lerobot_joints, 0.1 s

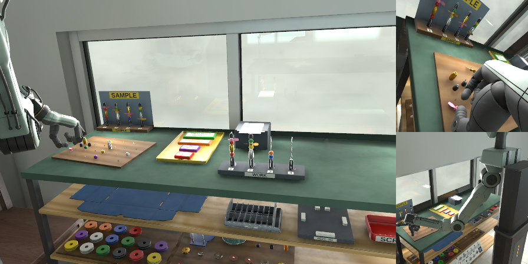R joints -45 25 77 -40 -96 79, 583 319 26, 4 -3 -100, 76 -64 5, 5, tips 22 39 129, 24 74 131, 8 52 89, -13 48 79. Torso joints 672. Base. Camera -364 -591 466, 88 35 -32, 35 -94 -6
{"j1.pos": -45.3, "j2.pos": 25.2, "j3.pos": 76.8, "j4.pos": -40.1, "j5.pos": -95.9, "j6.pos": 78.9, "grip.pos": 5, "thumb_x.pos": 22.2, "thumb_y.pos": 38.7, "thumb_z.pos": 128.6, "index_x.pos": 23.6, "index_y.pos": 74.3, "index_z.pos": 130.9, "middle_x.pos": 7.9, "middle_y.pos": 52.1, "middle_z.pos": 89.1, "ring_x.pos": -13.5, "ring_y.pos": 48.1, "ring_z.pos": 79.2, "t1.pos": 672.1, "forward.pos": 0.0, "left.pos": 0.0, "turn_left.pos": 0.0}

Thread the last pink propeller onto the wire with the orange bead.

{"j1.pos": -45.3, "j2.pos": 24.9, "j3.pos": 75.1, "j4.pos": -39.9, "j5.pos": -94.2, "j6.pos": 80.3, "grip.pos": 4, "thumb_x.pos": 21.6, "thumb_y.pos": 38.3, "thumb_z.pos": 128.6, "index_x.pos": 23.6, "index_y.pos": 73.6, "index_z.pos": 130.7, "middle_x.pos": 7.8, "middle_y.pos": 52.2, "middle_z.pos": 89.3, "ring_x.pos": -13.5, "ring_y.pos": 48.1, "ring_z.pos": 79.3, "t1.pos": 672.1, "forward.pos": 0.0, "left.pos": 0.0, "turn_left.pos": 0.0}
